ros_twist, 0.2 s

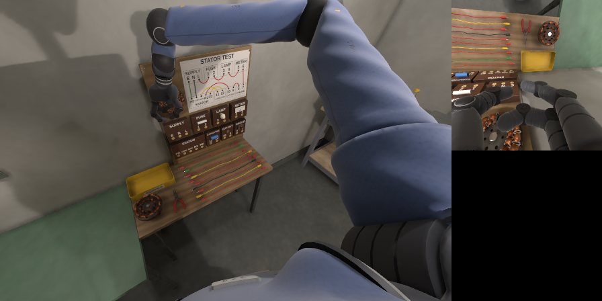R 823 22 498, 19 23 -95, -15 97 21, 0, tips 0 -36 170, 15 -2 169, -15 -25 119. Base. Head -20 45. Camera 135 -32 931, 66 -23 -72, -34 -94 0

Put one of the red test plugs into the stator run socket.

twist: {linear: {x: 0.008, y: -0.042, z: -0.102}, angular: {x: 0.14, y: -0.20, z: -0.13}}
gripper: {position: 0.000}
thumb: {thumb_x: 0.000, thumb_y: 0.000, thumb_z: 0.000}
index: {index_x: 0.000, index_y: 0.000, index_z: 0.000}
middle: {middle_x: 0.000, middle_y: 0.000, middle_z: 0.000}
cmd_vel: {linear: {x: 0.000, y: 0.000}, angular: {z: 0.00}}
head: {pan: 0.00, tilt: 0.00}
